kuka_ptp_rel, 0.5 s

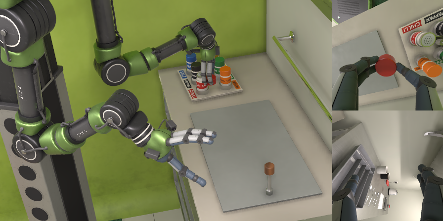R joints 9 -15 142 4 -88 -4, 532 -257 404, 98 -6 -20, 20 -2 98, 126, tips 0 -75 146, 12 74 147, -12 74 147. L joints 42 -8 110 -29 -76 -130, 335 513 143, 0 -4 -100, -3 100 -4, 34, tips 0 24 143, 12 -27 146, -12 -28 146. Torso joints 753. Base. Camera 836 -1209 1246, -31 76 -57, 95 31 -10

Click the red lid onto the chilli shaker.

R: PTP_REL {A1 0.18, A2 0.00, A3 -0.02, A4 0.14, A5 0.02, A6 -0.12}
L: PTP_REL {A1 10.78, A2 6.15, A3 -5.43, A4 2.72, A5 1.49, A6 -4.82}
L: GRIP(19.9)
L: SET_middle({middle_x 0.0, middle_y 1.1, middle_z -1.1})
